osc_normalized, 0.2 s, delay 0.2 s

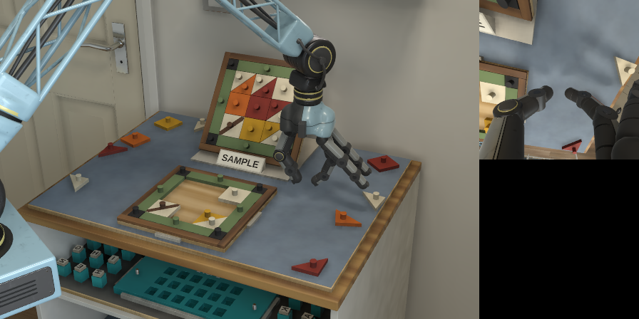R 776 -16 81, 0 0 -100, 63 -77 0, 20, tips 0 -23 176, 30 123 159, 0 20 178, -30 125 157. Base. Camera -130 -1101 864, 49 73 -47, 82 -57 -2

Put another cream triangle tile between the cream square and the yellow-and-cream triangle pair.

[0.237, -0.185, -0.016, -0.005, -0.015, 0.276, 0.74, 0.000, 0.000, 0.000, 0.000, 0.005, -0.009, 0.000, 0.000, 0.000, 0.000, 0.000, 0.000, 0.000, 0.000, 0.000]
